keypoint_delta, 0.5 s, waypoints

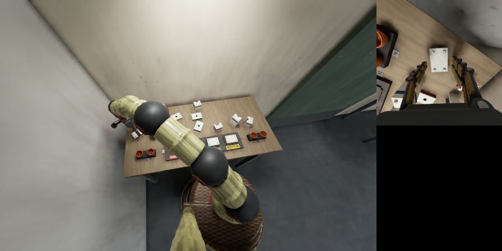R -386 835 426, 1 100 0, -68 1 73, 71. Camera 1722, 1 87 49, 100 -1 0

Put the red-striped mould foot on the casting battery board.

R503523499497501501497499501
